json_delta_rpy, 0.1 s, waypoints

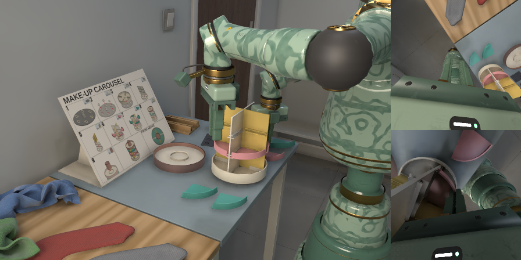R 315 -31 893, 0 -1 -100, -76 -65 0, 4. L 330 399 1083, 0 -1 -100, 63 -78 0, 18. Base. Camera 33 1161 1440, 38 -84 -40, -90 -43 3

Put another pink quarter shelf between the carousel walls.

{"right": {"position": {"x": 2.9, "y": 3.3, "z": -0.4}, "rotation": {"roll": 0.2, "pitch": 0.0, "yaw": -0.4}, "grip": 0.00}, "left": {"position": {"x": 0.0, "y": 0.1, "z": 0.2}, "rotation": {"roll": 0.7, "pitch": 0.0, "yaw": 0.5}}, "base": {"forward": 0.0, "left": 0.1, "turn_left": 0.0}}
